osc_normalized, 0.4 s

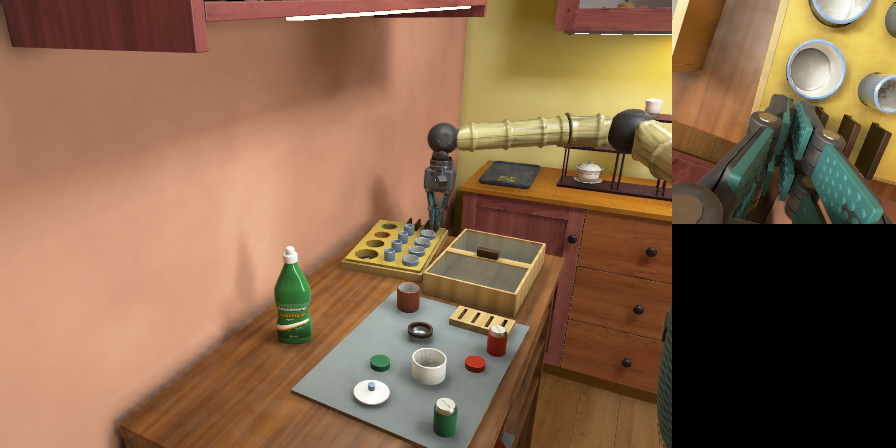R 796 -425 821, -2 12 -99, 98 18 0, 5. Camera 224 939 1408, 52 -77 -38, -83 -55 -2

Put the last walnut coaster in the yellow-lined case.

[-0.002, 0.000, -0.083, 0.000, 0.000, 0.000, 1.00]
